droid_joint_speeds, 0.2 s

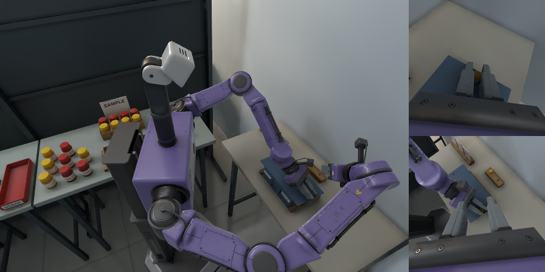R joints 93 31 115 67 80 105 -79, 605 -82 313, 4 67 -74, 100 -6 0, 38. L joints 118 13 44 96 27 17 95, 606 -52 105, 58 -56 -59, -69 -72 0, 16. Torso joints 737. Base. Camera 202 -537 934, -3 71 -70, 100 1 -3

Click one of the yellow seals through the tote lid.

[0.00, 0.02, 0.01, 0.06, 0.00, -0.01, 0.04, 0.60, 0.23, -0.02, -0.06, 0.09, 0.18, -0.07, 0.01, 1.00, 0.000, 0.000, 0.000, 0.00]
